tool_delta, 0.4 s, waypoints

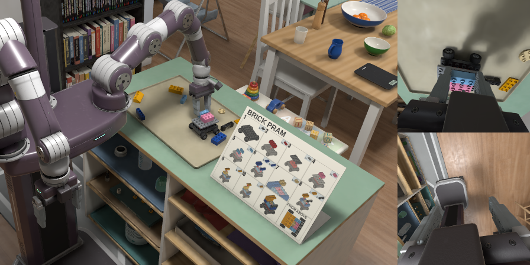R -258 1016 909, 0 100 0, -71 0 -70, 94. L 146 1196 1679, 13 98 -17, 79 0 62, 46. Base. Camera 1283, 7 61 79, 99 -11 0

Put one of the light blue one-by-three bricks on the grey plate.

R501499499500500500500 L498499499500500501490 B501500500
